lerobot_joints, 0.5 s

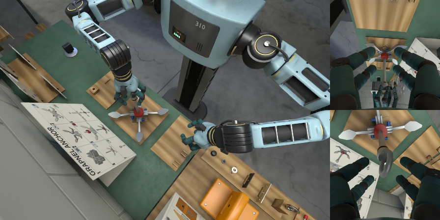R joints 75 35 -71 118 -100 94 131, 404 -46 241, 8 17 -98, -62 78 8, 50, tips 18 -33 130, 19 33 131, -19 28 130, -19 -28 130. L joints 63 85 -64 129 -73 71 44, 369 218 238, 3 -46 -89, 100 7 0, 30, tips 18 23 131, 19 -23 131, -19 -24 131, -19 23 131. Torso joints 761. Base. Camera 561 230 843, -31 -22 -92, -63 77 3
{"right_j1.pos": 74.5, "right_j2.pos": 34.9, "right_j3.pos": -71.3, "right_j4.pos": 117.7, "right_j5.pos": -99.7, "right_j6.pos": 93.8, "right_j7.pos": 131.1, "right_grip.pos": 45, "right_thumb_x.pos": 18.4, "right_thumb_y.pos": -33.4, "right_thumb_z.pos": 130.4, "right_index_x.pos": 18.6, "right_index_y.pos": 32.7, "right_index_z.pos": 130.8, "right_middle_x.pos": -18.6, "right_middle_y.pos": 28.2, "right_middle_z.pos": 130.1, "right_ring_x.pos": -18.6, "right_ring_y.pos": -28.3, "right_ring_z.pos": 130.3, "left_j1.pos": 63.3, "left_j2.pos": 85.3, "left_j3.pos": -64.0, "left_j4.pos": 129.2, "left_j5.pos": -72.7, "left_j6.pos": 70.8, "left_j7.pos": 44.0, "left_grip.pos": 27, "left_thumb_x.pos": 18.3, "left_thumb_y.pos": 22.7, "left_thumb_z.pos": 131.3, "left_index_x.pos": 18.6, "left_index_y.pos": -23.2, "left_index_z.pos": 130.7, "left_middle_x.pos": -18.6, "left_middle_y.pos": -23.7, "left_middle_z.pos": 130.9, "left_ring_x.pos": -18.6, "left_ring_y.pos": 23.2, "left_ring_z.pos": 131.2, "t1.pos": 761.2, "forward.pos": 0.0, "left.pos": 0.0, "turn_left.pos": 0.0}

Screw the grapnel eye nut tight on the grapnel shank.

{"right_j1.pos": 65.6, "right_j2.pos": 49.1, "right_j3.pos": -62.5, "right_j4.pos": 123.4, "right_j5.pos": -98.0, "right_j6.pos": 74.8, "right_j7.pos": 116.8, "right_grip.pos": 45, "right_thumb_x.pos": 18.4, "right_thumb_y.pos": -32.8, "right_thumb_z.pos": 130.5, "right_index_x.pos": 18.6, "right_index_y.pos": 33.3, "right_index_z.pos": 131.0, "right_middle_x.pos": -18.6, "right_middle_y.pos": 33.3, "right_middle_z.pos": 130.6, "right_ring_x.pos": -18.6, "right_ring_y.pos": -33.3, "right_ring_z.pos": 130.8, "left_j1.pos": 63.3, "left_j2.pos": 85.2, "left_j3.pos": -64.0, "left_j4.pos": 129.1, "left_j5.pos": -72.8, "left_j6.pos": 70.8, "left_j7.pos": 44.0, "left_grip.pos": 27, "left_thumb_x.pos": 18.3, "left_thumb_y.pos": 22.6, "left_thumb_z.pos": 131.3, "left_index_x.pos": 18.6, "left_index_y.pos": -23.2, "left_index_z.pos": 130.7, "left_middle_x.pos": -18.6, "left_middle_y.pos": -23.6, "left_middle_z.pos": 131.0, "left_ring_x.pos": -18.6, "left_ring_y.pos": 23.3, "left_ring_z.pos": 131.2, "t1.pos": 761.2, "forward.pos": -0.1, "left.pos": 0.0, "turn_left.pos": 0.0}
